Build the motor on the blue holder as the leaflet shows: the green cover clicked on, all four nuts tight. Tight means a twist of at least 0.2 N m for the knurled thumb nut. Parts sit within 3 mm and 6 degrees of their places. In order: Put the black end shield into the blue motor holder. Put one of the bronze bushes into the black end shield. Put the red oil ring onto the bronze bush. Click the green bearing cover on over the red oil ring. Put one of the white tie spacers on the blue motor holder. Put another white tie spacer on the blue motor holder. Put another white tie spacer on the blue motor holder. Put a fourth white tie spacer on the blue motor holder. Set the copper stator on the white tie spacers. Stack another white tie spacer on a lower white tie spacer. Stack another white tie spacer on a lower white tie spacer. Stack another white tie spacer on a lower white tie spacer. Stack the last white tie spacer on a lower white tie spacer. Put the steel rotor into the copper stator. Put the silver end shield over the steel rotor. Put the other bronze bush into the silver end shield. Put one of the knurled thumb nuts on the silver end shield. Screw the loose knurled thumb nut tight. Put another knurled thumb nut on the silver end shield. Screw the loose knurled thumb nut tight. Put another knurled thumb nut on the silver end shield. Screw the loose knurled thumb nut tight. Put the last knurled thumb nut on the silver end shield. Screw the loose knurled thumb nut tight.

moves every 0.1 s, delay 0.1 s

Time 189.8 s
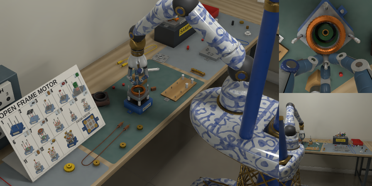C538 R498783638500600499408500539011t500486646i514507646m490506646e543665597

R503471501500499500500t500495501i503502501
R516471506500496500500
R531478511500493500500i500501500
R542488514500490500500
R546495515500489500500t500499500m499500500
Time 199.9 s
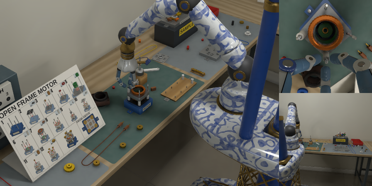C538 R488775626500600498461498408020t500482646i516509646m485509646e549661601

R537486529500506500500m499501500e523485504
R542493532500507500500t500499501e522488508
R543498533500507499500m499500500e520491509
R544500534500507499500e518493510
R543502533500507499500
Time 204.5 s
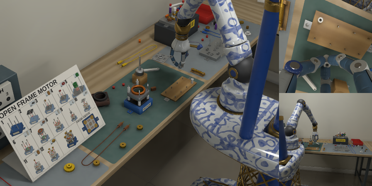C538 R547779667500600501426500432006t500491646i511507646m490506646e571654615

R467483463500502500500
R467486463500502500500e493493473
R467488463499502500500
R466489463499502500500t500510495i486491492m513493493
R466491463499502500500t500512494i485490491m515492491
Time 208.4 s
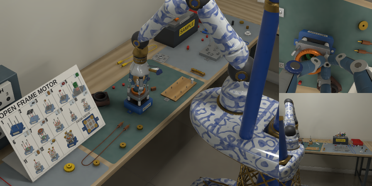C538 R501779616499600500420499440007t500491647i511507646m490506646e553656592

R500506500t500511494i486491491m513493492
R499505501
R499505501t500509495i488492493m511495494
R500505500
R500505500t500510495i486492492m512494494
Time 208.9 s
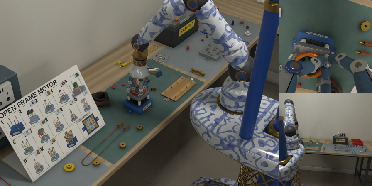C538 R501782616499600500420499440006t500491646i512506646m490506646e551658593

R500506501t500511494i485492491m512493493
R500504501t500509496i487493493m510495495
hold
R500500500t500511495i485492492m512493493
Ri485492491
hold
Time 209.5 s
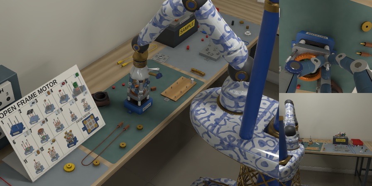C538 R501783616499600500420499440006t500491647i511506646m490506646e550658593

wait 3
Rt500506497i492495496m507496496
R499500500t500501500i499499500m501500500
R499499500t500499500i501500500m499500500
R500499500t500499500i501501500m499501500
R500499500t500498499i501501499m498501499
R500496500t500498499i502501499
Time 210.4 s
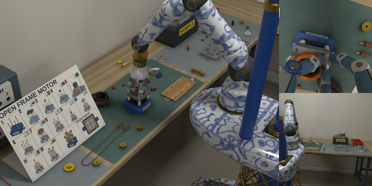C538 R501782616499600500420499440011t500489647i514508647m488507646e551658593

R500482500t500491499i506504499m494503500
R503469502t500492500i505503500m495503501
R517472513500498500500i503502501m497502501
R532481525500496500500i499500501
R539491532499496499500
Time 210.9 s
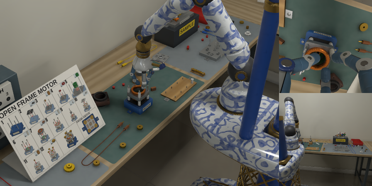C538 R508771622498600500422499437024t500480647i518511647m484510646e561651593

R542497533500496499500
R542500533500495499500
R543501534500495499500
R542503534500496500500
R542504533501496500500
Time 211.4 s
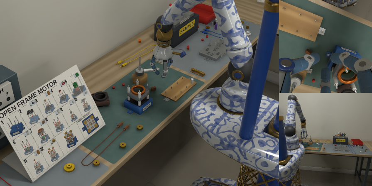C538 R531771640499600499428498431023t500480647i517510647m484510646e572648601

R543506534501496499500
R542508534500496499500m499500500
R541510533500496499500
R541512533501495499500
R540517531501495499500
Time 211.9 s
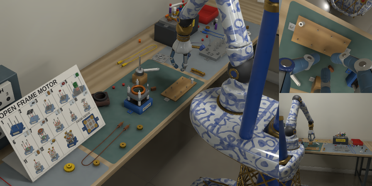C538 R555776659499600499434499425023t500480647i517510647m483510647e577650611

R536522529501496500500e503513528
R527529522501497500500
R517532513501498499500
R507521505
R501507501501499500500
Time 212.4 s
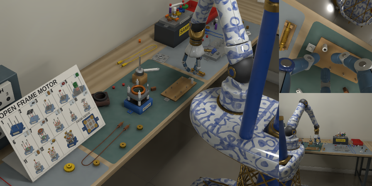C538 R567789669500600499438499422023t500480647i517510647m483510647e578658625

hold
hold
hold
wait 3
R500499499
hold
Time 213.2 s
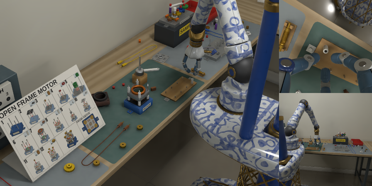C538 R567789669500600500438500421023t500480647i517510647m483510647e578658625

hold
hold
R500516501i501500500
R500530501
R499530501
R500521500
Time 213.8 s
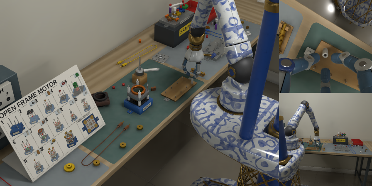C538 R567798669500600500438500421024t500480647i517510647m483510647e576663632

R500511500
hold
hold
hold
Rt500505500i495497500m504498500
hold
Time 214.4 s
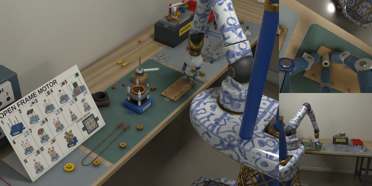C538 R567802669500600500438500421024t500480647i517510647m483510647e575665634

Rt500505500i495497500m504498500
Rt500505500i495497500m504497500
Rt500505500i495497500m504497500
Rt500505500i495497500m504497500
Rt500501500i498499499m501500500
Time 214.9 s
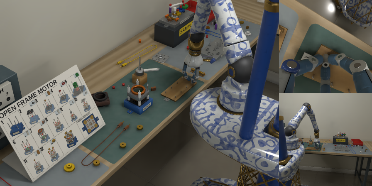C538 R567802669500600500438500421009t500488647i511506648m488507647e575665634

Rt500505497i492495495m507496496
Rt500510494i486492491m513493492
Rt500514492i482490488m517490489
R500493500
R500482499i483491489
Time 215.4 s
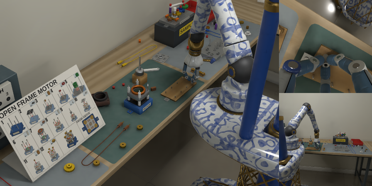C538 R567802669500600500438500421006t500489646i510505647m489506646e575665634

R497470497500503500500t500512494
R492460494499508500500t500508496i488494493m512494493
R484459488499511500500t500509495i487493492m513493492
R475463482500513500500t500511494i485492491m515492490
R468469477499514499500t500512494i484491490m516490490e490485464
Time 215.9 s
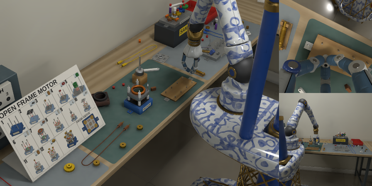C538 R563785666499600500431500428006t500489646i509505646m489506646e577655621

R464476474499514499500e489490468
R461480472499515500500i483492490e491492473
R461483471499515500500
R460486471499514500500
R459489471499514500500
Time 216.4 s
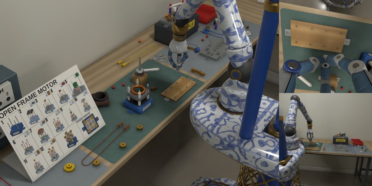C538 R541771650500600500412501452006t500489646i509505646m489506646e571649602

R459490471500514500500
R459492470500514501500
R458495470499514501500
R459498471499514500500
R466503476500512500500
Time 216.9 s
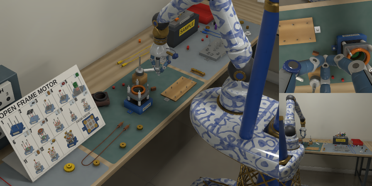C538 R519767634500600500403500477006t500489646i509505646m489506646e564650594

R478510484500508501500
R489511492499505501500
R496506498t500510494i486495492m514492491
R500501500t500508496i488496494m512493493
hold
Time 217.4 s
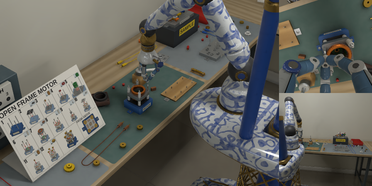C538 R510771628500600500401500488006t500489646i509505646m489506646e559653593

hold
hold
hold
R501502500502500501500
R502504500503500502500
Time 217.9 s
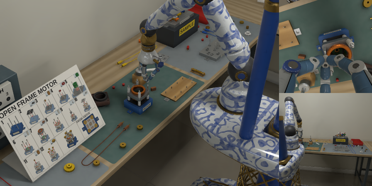C538 R510771628499600501401499488007t500489646i509505647m489506646e559652592

R502505499
R501505500
R500505500e495502497
R500505500e495502497
R500505499e497502499
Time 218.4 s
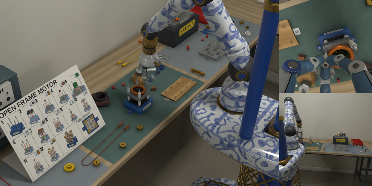C538 R510773628498600502401499488007t500489646i509505647m489506646e558653592

R500505500501500500500e497502501
R500505500e497502501
R500505500
R500505500
R500505500
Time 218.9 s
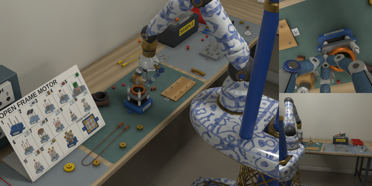C538 R510777628498600503401499488007t500489646i509505647m489506646e556654592

R500506500
R500506501
R500505501
R500505500t500509496i487495493m513493493
R500505500t500510495i486494492m514492492
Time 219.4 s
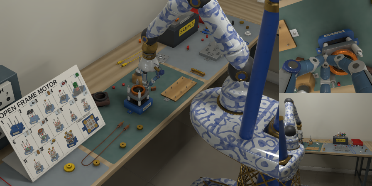C538 R511780628498600503401499488007t500489646i509505647m489506646e555655593

R500505500t500511494i485493491m515491490
R500505501t499508496i488495494m512493493
R500505501
R500505500
R500505500t499509495i486494492m513492492
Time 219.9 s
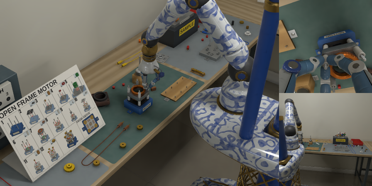C538 R511782628498600503401499488007t500489646i510506647m489506646e553656594

Rt499508496i488495493m512493493
Rt499509496i487495493m513493493
Rt499510495i486494492m514492492
Rt499511494i484493490m516491490
Rt500509496i487494493m513493493
Rt500503499i496498498m504497498
Rt500499500i501500500m499500500
R500500501t500499500i501501500m499501500
Rt500498500i501501500m499501500
R500499500t500498500i502501500m498501500
R500496500t500494500i506504500m495503500
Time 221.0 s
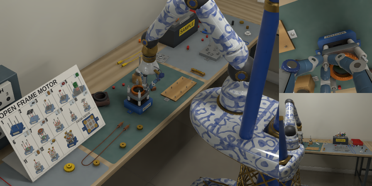C538 R511783628498600503401499488011t500487647i512506647m487507646e553657594

R500482500t500494500
R500467502m497502500
R498459511499504500500
R495459522499509499500
R492467535499511499500
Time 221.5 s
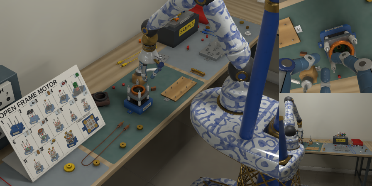C538 R509766633498600503400498495023t500481647i517510647m483510646e561651592

R490477545499511499500
R489485551499511500500
R488491553499511500500
R488497553499512500500
R489504551500511500500e478528527
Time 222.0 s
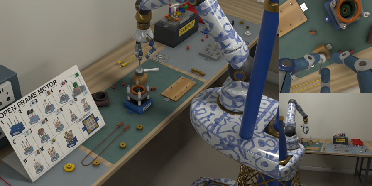C538 R503758660500600500401500516023t500481647i517510647m483510646e553660604

R492514541500509500500e480527524
R494521528500507500500
R497515516
R499506504501502501500
hold
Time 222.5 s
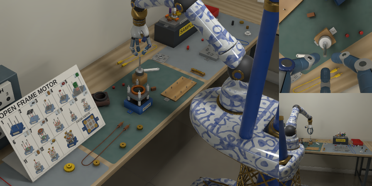C538 R501765673500600500404501527023t500481647i517510647m483510646e546670613

hold
R500518501t500498500i501500499m499501500
R501535501
R501540501t500499500
R500535500
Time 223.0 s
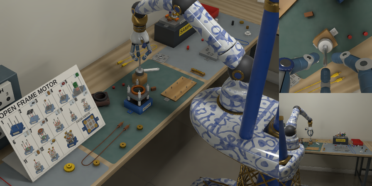C538 R501777673500600500404500527025t500479647i518510646m482510646e543674615

R500528500
R500520500
R500511500
hold
hold
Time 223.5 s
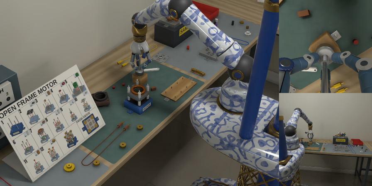C538 R501786673500600500404500527026t500479647i518510646m482510646e541679618

hold
R501499499
R502499498
hold
hold
hold
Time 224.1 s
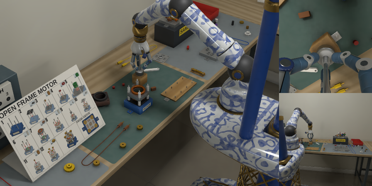C538 R501786673500600500404500527026t500479647i518510646m482510646e541678617

Rt500505500i497498500m504498500
hold
Rt500505500i497498500m504498500
Rt500505500i496498500m504497500
Rt500505500m504497500
Rt500505500i496498500m504497500
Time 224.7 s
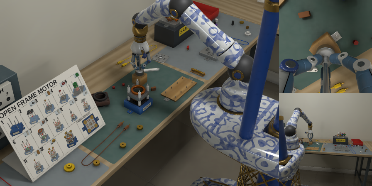C538 R501786673500600500404500527013t500487647i514507646m487507647e541678617

Rt500501500i496498501m500500499
Rt500500499i496498500m500500499
Rt500509496i491495495m511494494
Rt500516492i484491489m519489489
Rt500517491i483490487m520488487
Rm519488488
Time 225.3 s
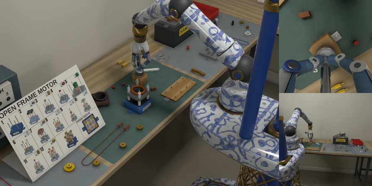C538 R501786673500600500404500527008t500489646i511506646m489507646e541678617

hold
Rt500515492i483491489
hold
R500493500
R500482500
R500467500
R501455499t500516491i482490488m520487487
R501448497500497500500t500518490i480488486m522485485
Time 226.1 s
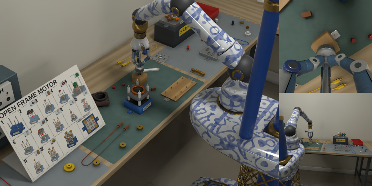C538 R501776673500600500404500527008t500489646i511506646m489507646e545672615

R500446494500494500500t500520488i478487483m524484482e512480486
R500452483499490500500t500521487i476487482m525483481
R499462468499485499500
R499473457500482499500
R498482450500481499500
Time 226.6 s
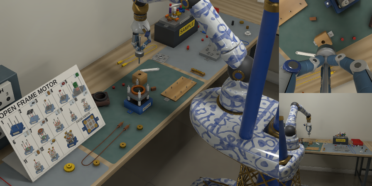C538 R501752663500600500400500509007t500489646i510506646m489507646e553659604

R498489448499481499500
R499494447499481500500
R499500448500481500500
R499507448500481499500
R498520460499485499500
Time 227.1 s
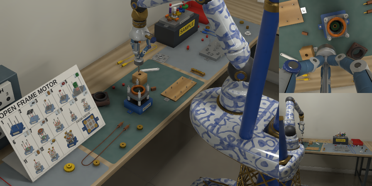C538 R500749635499600501404500473007t500489646i510506646m489507646e562651592

R498537480499492500500
R499543494499497500500
R500537500
R501524500
R501509500
